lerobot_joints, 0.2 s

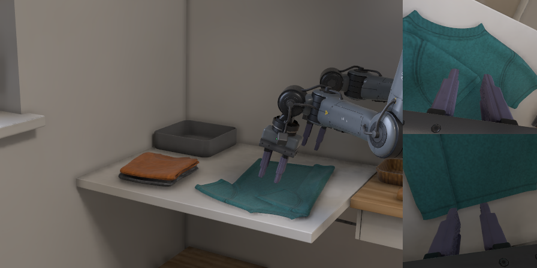R joints 3 0 4 93 -28 -82 101, 494 -229 86, 23 5 -97, 95 22 24, 30. L joints 6 4 -36 93 54 -85 -95, 453 120 87, 23 6 -97, 95 22 24, 32. Torso joints 572. Base. Camera -248 1497 603, 54 -80 -26, -83 -56 1
{"right_j1.pos": 3.3, "right_j2.pos": 0.0, "right_j3.pos": 4.5, "right_j4.pos": 93.4, "right_j5.pos": -28.4, "right_j6.pos": -82.5, "right_j7.pos": 101.0, "right_grip.pos": 32, "left_j1.pos": 5.9, "left_j2.pos": 3.6, "left_j3.pos": -36.1, "left_j4.pos": 93.2, "left_j5.pos": 54.4, "left_j6.pos": -84.9, "left_j7.pos": -95.4, "left_grip.pos": 35, "t1.pos": 571.8, "forward.pos": 0.0, "left.pos": 0.0, "turn_left.pos": 0.0}

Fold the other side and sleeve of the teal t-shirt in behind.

{"right_j1.pos": 9.9, "right_j2.pos": -0.5, "right_j3.pos": 2.6, "right_j4.pos": 85.8, "right_j5.pos": -26.8, "right_j6.pos": -87.2, "right_j7.pos": 101.2, "right_grip.pos": 39, "left_j1.pos": 12.3, "left_j2.pos": -1.9, "left_j3.pos": -28.8, "left_j4.pos": 83.2, "left_j5.pos": 48.5, "left_j6.pos": -87.9, "left_j7.pos": -96.9, "left_grip.pos": 38, "t1.pos": 571.8, "forward.pos": 0.0, "left.pos": 0.0, "turn_left.pos": 0.0}
